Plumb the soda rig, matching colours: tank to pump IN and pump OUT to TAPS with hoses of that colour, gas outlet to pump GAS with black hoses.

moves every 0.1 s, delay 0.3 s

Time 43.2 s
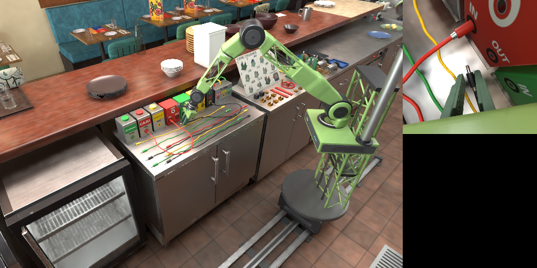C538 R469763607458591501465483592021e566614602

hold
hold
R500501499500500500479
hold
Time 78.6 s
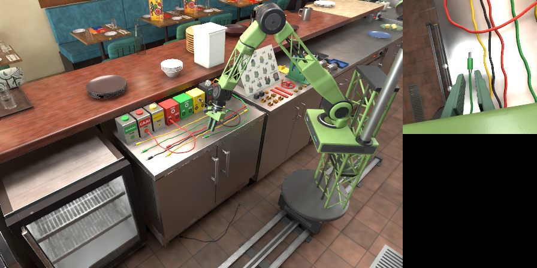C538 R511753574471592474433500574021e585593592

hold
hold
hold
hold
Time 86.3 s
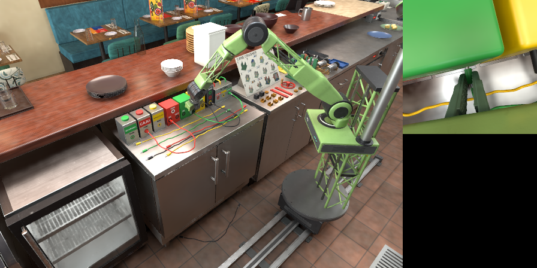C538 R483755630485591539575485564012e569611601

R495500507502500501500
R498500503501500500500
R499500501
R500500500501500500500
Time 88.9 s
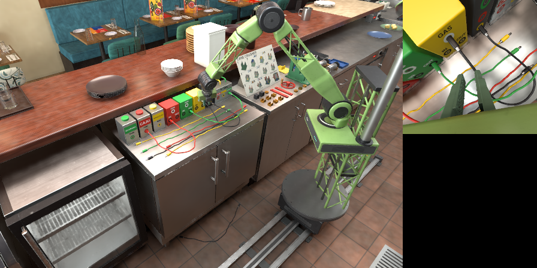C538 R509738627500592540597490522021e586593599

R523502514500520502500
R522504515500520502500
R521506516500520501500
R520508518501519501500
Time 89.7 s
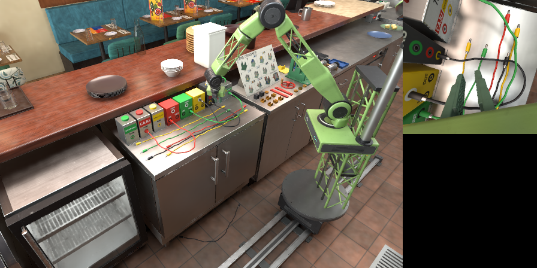C538 R529740639518592535593496464021e589591608

R509520527501518501500
R507518523501515501500
R504513516501510501500
R501507509500505501500
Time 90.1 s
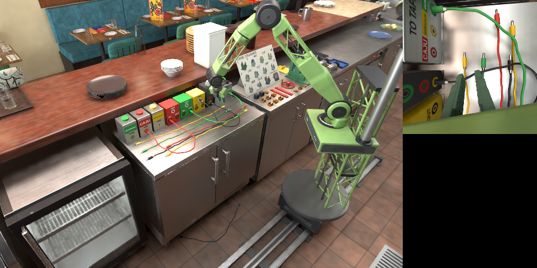C538 R536747649525592530579498438021e586595617

R500502503500502500500
hold
hold
hold
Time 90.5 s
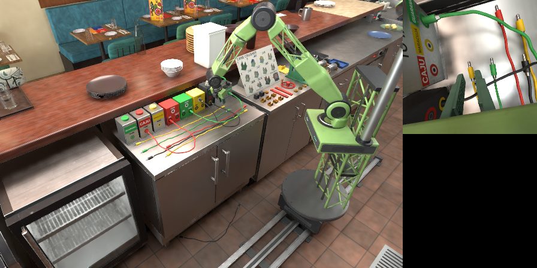C538 R537752656529592526567500426021e583599624

hold
R500500500
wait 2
R500511500
R500521500
R500525500
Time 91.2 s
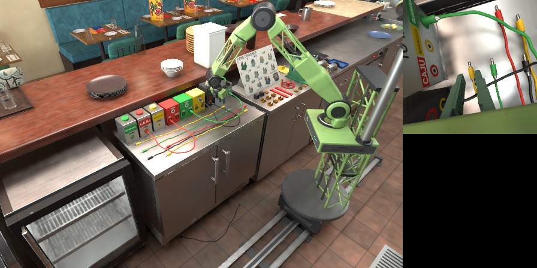C538 R538752656529592526567500426021e583599624

R501521500
R501514500
R500509500500501500500
hold
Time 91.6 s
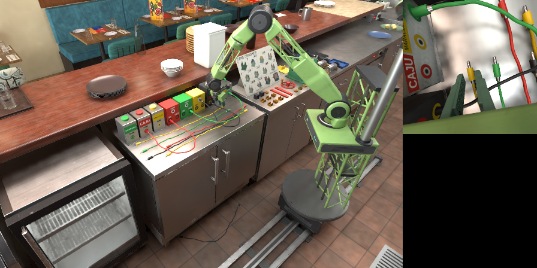C538 R538759656529592526567500426021e579603625

R500501500
hold
hold
R500501500500500500479
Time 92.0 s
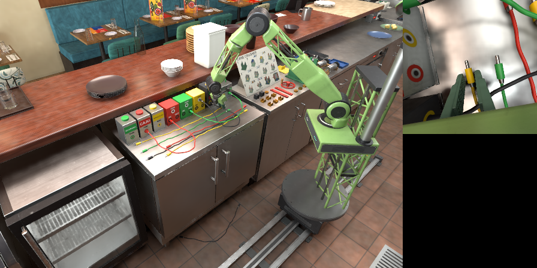C538 R538764656529592526567500425021e576606625

hold
R500501500
hold
hold
hold
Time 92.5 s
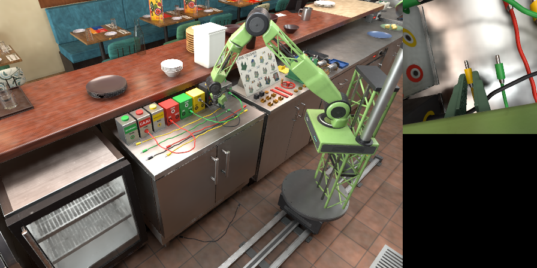C538 R538764656529592526567500425013e576606625

hold
R510493505
R520485511
R527478516500499500500
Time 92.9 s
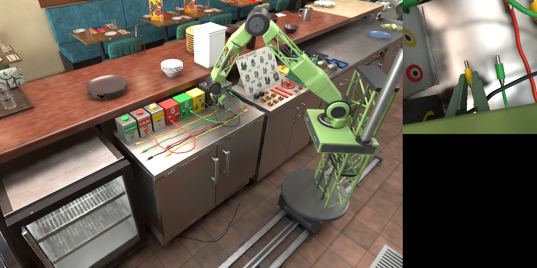C538 R538764656529592526567500425012e576606625

R527475516499498499500
R526465515498493498500
R524455514498488497500
R521450513498484497500
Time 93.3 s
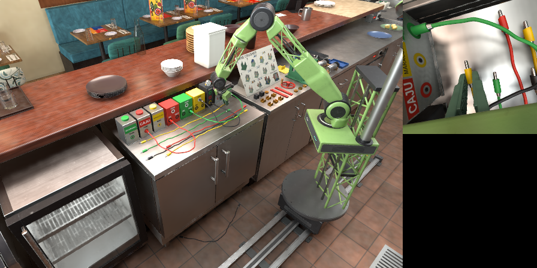C538 R546757661529592526567500426011e582600628

R519448512497483496500
R519447512497483495500
R519447512497483495500
R520447512498483495500
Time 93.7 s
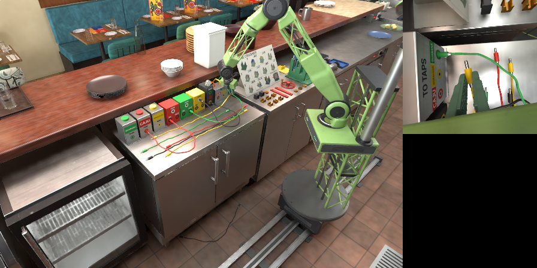C538 R556738667527592528580495440011e598587629

R520448512498483495500
R518451511498482495500
R515457511499481495500
R512468509499481494500
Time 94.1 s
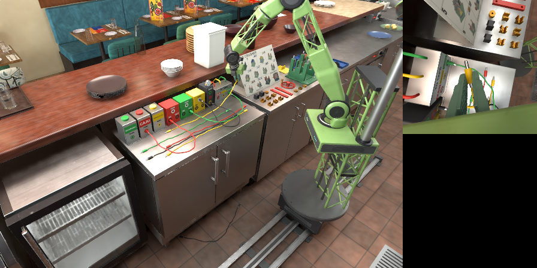C538 R564715672526591532592487462011e617573626

R507481507500481494500
R501497504500481494500
R497509501500481494500
R491524499500481494500
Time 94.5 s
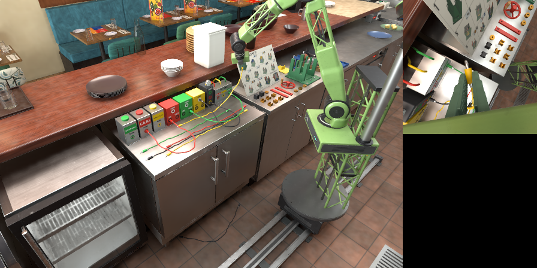C538 R570699676523590537597479489011e633564622

R487537498501481495500
R484547495501482495500
R482551494501482495500
R481554494502482495500
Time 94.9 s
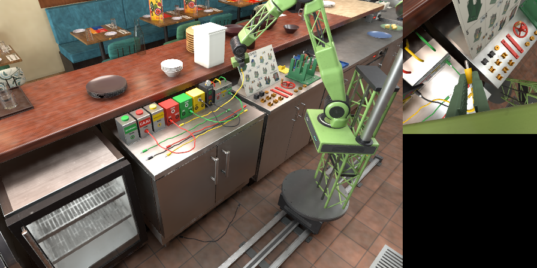C538 R568705677520588543594471517011e631565621

R481554494502482496500
R481554493502483496500
R481552495502484497500
R480546499502486497500
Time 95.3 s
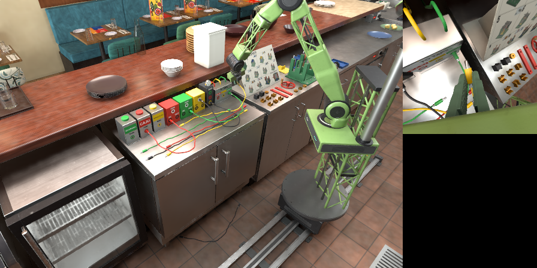C538 R561727674514585550584463540011e614575623

R480539505502488498500
R482527510501493499500
R486516513
R492506509
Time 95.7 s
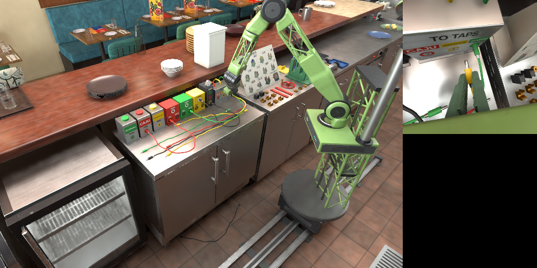C538 R552748673507583555571457556011e595588625

hold
hold
R500500500
hold
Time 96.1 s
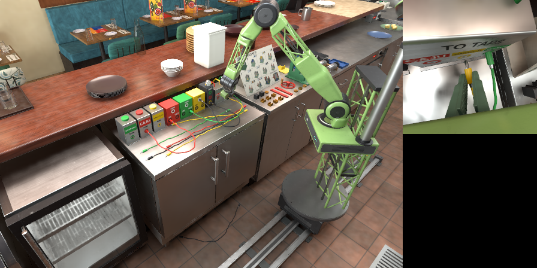C538 R547755677505583555569457558011e587596629

hold
hold
hold
hold
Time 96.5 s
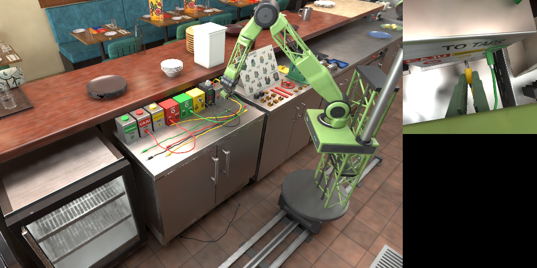C538 R547755677505583556569457558011e587596629

hold
R498500502
R496500504
R495500506
R494499507
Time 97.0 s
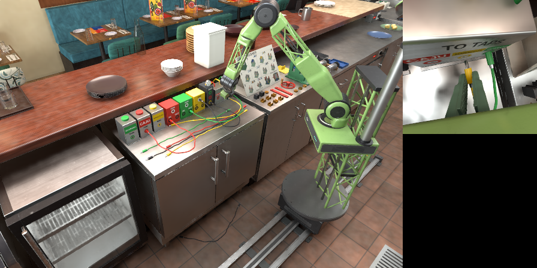C538 R547755677505583556569457558011e587596629

R493500509501499500500
R493500509
R493500510501500501500
R493500510501500502500
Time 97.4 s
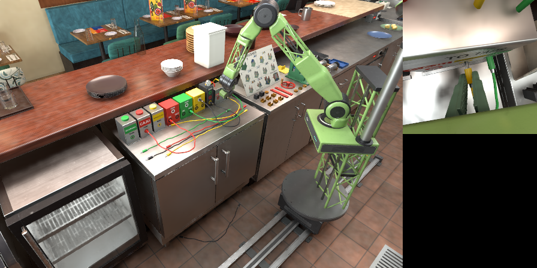C538 R545755680505583555569457558011e587596630

R493500511502499502500
R493501511
R494500510502499502500
hold
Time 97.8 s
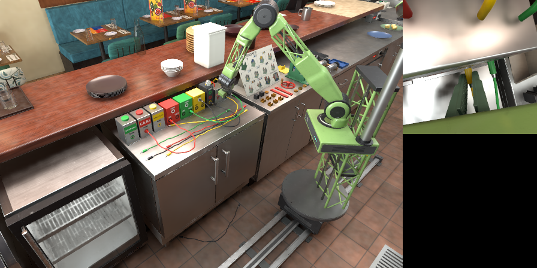C538 R543755681505583556568457559011e587597631

R496500506501500501500
R498500503501500500500
R499500501500500500500
R500500500
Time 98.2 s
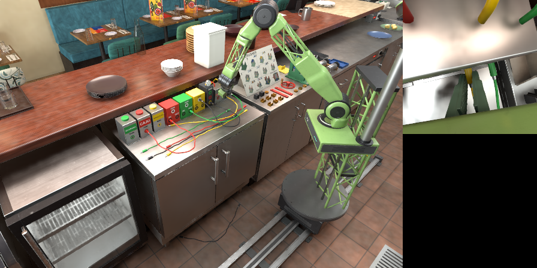C538 R543755682504583556568457559011e586597632

R501500500
hold
hold
R501500500500501499510
R501500500500501499509
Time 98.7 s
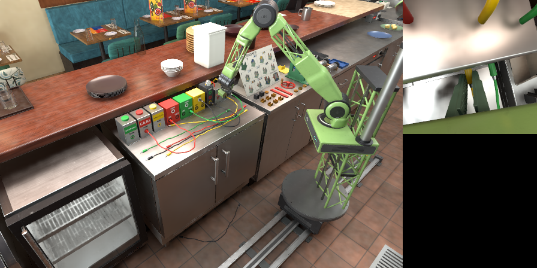C538 R543755682504583556568457559011e587597632

R500500500500500500500
hold
hold
hold
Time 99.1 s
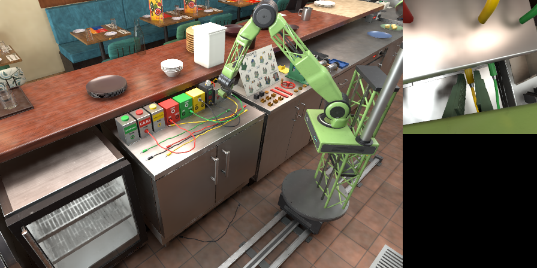C538 R543755682505583556568456558021e586598631

R500494495
R499484488499500500500
R495477478496497501500
R491477469491493503500
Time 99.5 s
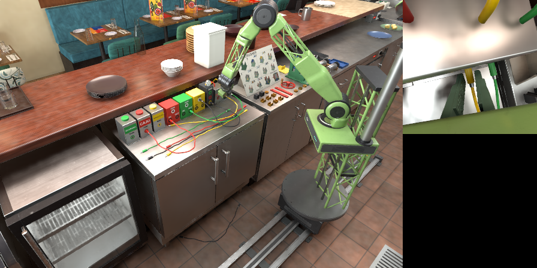C538 R543755682505583556568456559021e586597631

R488481464488491504500
R487484464486490504500
R485488465485489503500
R485489466486488502500
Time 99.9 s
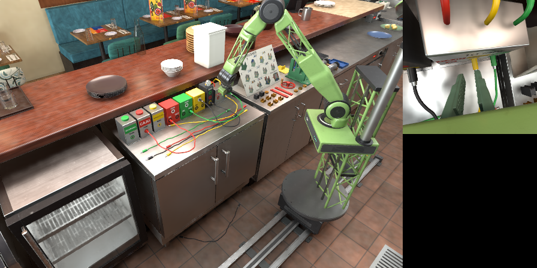C538 R540746671499587549565464566021e593590626

R484490467488488502500
R482492468490487502500
R481493469490487503500
R479495469491487503500
